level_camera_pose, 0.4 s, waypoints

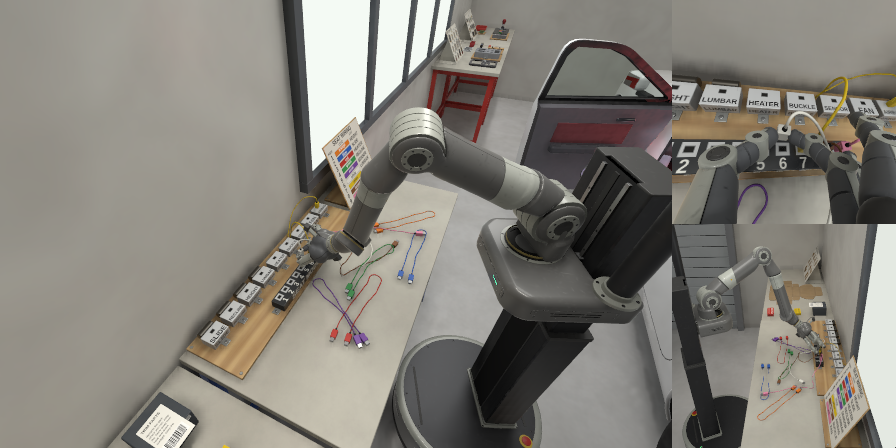R -119 849 842, -60 65 47, 50 -15 85, 12, tips 0 -20 176, 30 94 176, 0 16 178, -30 95 176. Base. Camera 951, 0 65 76, 100 1 0
R470712460440565547550485585012t500500500i500500500m500500500r500500500 B500500500

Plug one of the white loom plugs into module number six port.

R470712460440565546549485586001t500510496m500485494r500499500
